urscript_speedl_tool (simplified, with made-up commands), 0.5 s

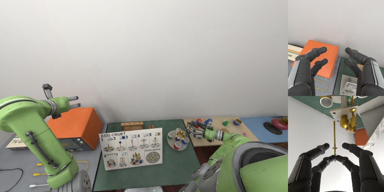R 332 635 351, -76 34 56, -60 0 -80, 32, tips 18 -24 147, 18 24 146, -18 6 145, -18 -8 146. L -389 372 337, -23 64 73, 95 0 30, 46, tips 18 31 146, 18 -32 146, -18 -31 147, -18 31 146. Base. Camera 1674, 0 69 72, 100 0 0

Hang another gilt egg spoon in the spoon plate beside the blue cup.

right: speedl(in_tool([0.010, 0.000, 0.003, 0.00, 0.00, 0.00]), a=5)
right: rq_move(190)
right: set_thumb([0.000, 0.000, 0.000])
right: set_index([0.000, 0.000, 0.000])
right: set_middle([0.000, 0.000, 0.000])
right: set_ring([0.000, 0.000, 0.000])
left: speedl(in_tool([0.000, 0.000, 0.000, 0.00, 0.00, 0.00]), a=5)
left: rq_move(162)
left: set_thumb([0.000, 0.000, 0.000])
left: set_index([0.000, 0.000, 0.000])
left: set_middle([0.000, 0.000, 0.000])
left: set_ring([0.000, 0.000, 0.000])
set_base([0.000, 0.000, 0.000])
